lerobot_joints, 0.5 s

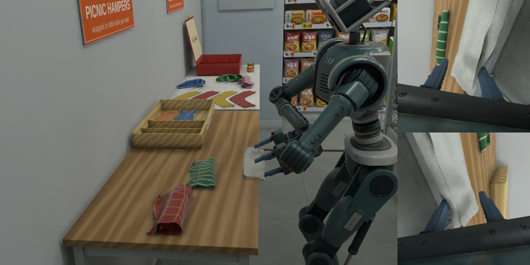R joints 52 22 -117 120 -22 -104 21, 361 -53 17, 90 1 -43, 43 0 90, 56. L joints 48 33 -116 125 -30 -100 19, 356 103 19, 91 0 -42, -42 -1 -91, 56. Torso joints 418. Base. Camera 341 1608 706, 16 -93 -34, -99 -15 -4
{"right_j1.pos": 51.8, "right_j2.pos": 21.7, "right_j3.pos": -117.3, "right_j4.pos": 119.6, "right_j5.pos": -22.2, "right_j6.pos": -104.3, "right_j7.pos": 21.1, "right_grip.pos": 51, "left_j1.pos": 47.9, "left_j2.pos": 33.1, "left_j3.pos": -115.7, "left_j4.pos": 124.8, "left_j5.pos": -30.4, "left_j6.pos": -100.1, "left_j7.pos": 19.4, "left_grip.pos": 51, "t1.pos": 418.5, "forward.pos": 0.0, "left.pos": 0.0, "turn_left.pos": 0.0}

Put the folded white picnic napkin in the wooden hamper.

{"right_j1.pos": 51.5, "right_j2.pos": 21.5, "right_j3.pos": -117.5, "right_j4.pos": 119.6, "right_j5.pos": -22.5, "right_j6.pos": -104.6, "right_j7.pos": 21.1, "right_grip.pos": 0, "left_j1.pos": 47.7, "left_j2.pos": 33.2, "left_j3.pos": -115.6, "left_j4.pos": 125.1, "left_j5.pos": -30.1, "left_j6.pos": -100.0, "left_j7.pos": 19.5, "left_grip.pos": 6, "t1.pos": 418.5, "forward.pos": 0.1, "left.pos": 0.0, "turn_left.pos": 0.0}
